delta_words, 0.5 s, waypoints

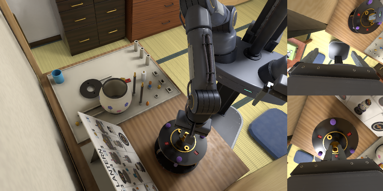R 202 689 320, 0 100 0, -95 0 30, 18. L 445 523 333, 0 100 0, -83 0 55, 110. Base. Camera 861, 5 81 58, 100 -7 0

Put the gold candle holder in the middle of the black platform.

R down 4 tipaway 0 close 17 L away 1 B500500500
